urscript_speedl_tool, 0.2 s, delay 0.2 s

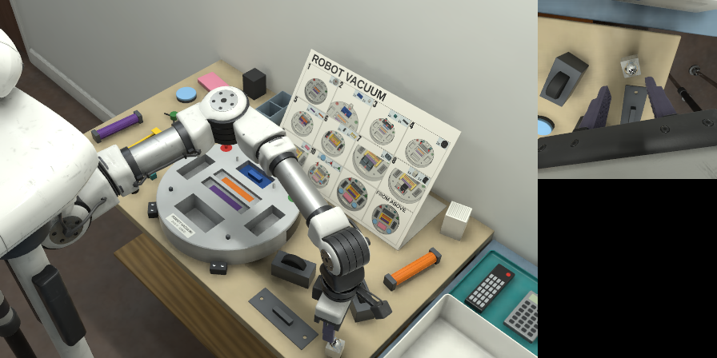R 121 1021 611, 0 100 1, -44 1 -90, 49. Base. Camera 1906, 0 72 70, 100 0 0

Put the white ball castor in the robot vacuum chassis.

speedl(in_tool([0.005, 0.003, 0.008, 0.00, 0.00, 0.00]), a=5)
rq_move(140)
set_base([0.000, 0.000, 0.00])
